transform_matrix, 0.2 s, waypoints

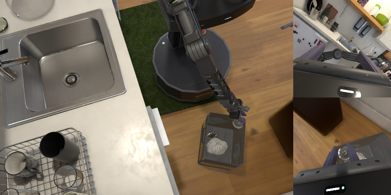R 597 73 450, 31 47 -82, 84 -55 0, 32. L 381 115 1092, 9 -99 -7, -90 -11 43, 110. Camera 869 -499 1846, -38 5 -92, 29 96 -7
right matrix: 0.452 0.836 0.311 0.597 0.690 -0.548 0.473 0.073 0.566 0.001 -0.824 0.450; gripper: 0.032
left matrix: 0.431 -0.899 0.085 0.381 -0.025 -0.106 -0.994 0.115 0.902 0.426 -0.068 1.092; gripper: 0.110

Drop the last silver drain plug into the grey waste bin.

right matrix: 0.451 0.836 0.312 0.597 0.689 -0.549 0.474 0.073 0.568 0.001 -0.823 0.450; gripper: 0.034
left matrix: 0.430 -0.899 0.085 0.381 -0.026 -0.107 -0.994 0.115 0.903 0.425 -0.069 1.092
